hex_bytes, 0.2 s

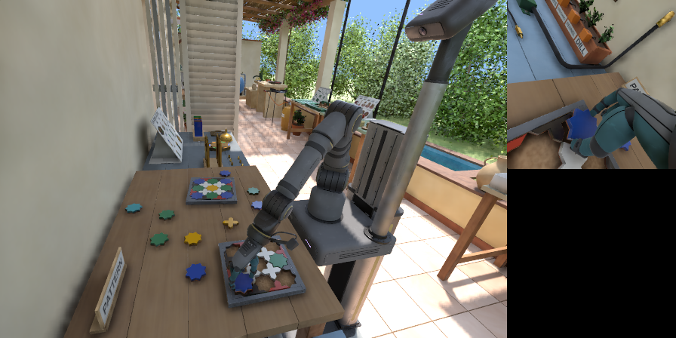R 6 519 413, 0 100 0, -80 0 -60, 28, tips 14 12 104, 12 67 105, 5 38 53. Base. Camera 561, 3 43 90, 100 -7 0

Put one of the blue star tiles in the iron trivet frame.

7FF7FE836800800800D68800800800800800800800800800800800800
